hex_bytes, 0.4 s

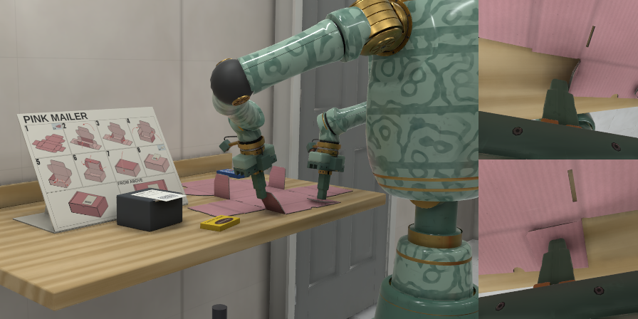R 242 367 1742, -12 99 -11, 74 17 66, 0. L 62 331 1581, 20 96 19, 72 -28 64, 0. Base. Camera 386, 0 15 99, 100 -1 0

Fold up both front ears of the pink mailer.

800800800800800800FFF7FA9F987D7A37FF803FFF800800800
